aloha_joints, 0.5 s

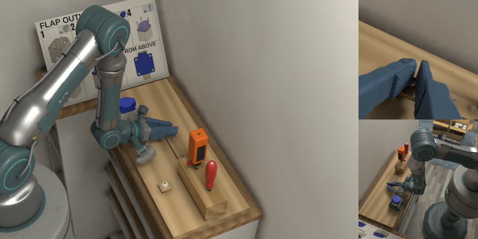R joints -18 61 127 -157 74 -3, 600 89 59, 91 -10 -41, -6 -99 11, 5. Torso joints 331. Base. Camera -154 -936 1503, 41 54 -74, 82 -57 4
[-0.321, 1.070, 2.215, -2.733, 1.286, -0.053, 0.06, 0.331, 0.000, 0.000, 0.000]

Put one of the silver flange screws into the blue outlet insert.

[-0.320, 1.032, 2.239, -2.731, 1.269, -0.061, 0.00, 0.331, 0.000, 0.000, 0.000]
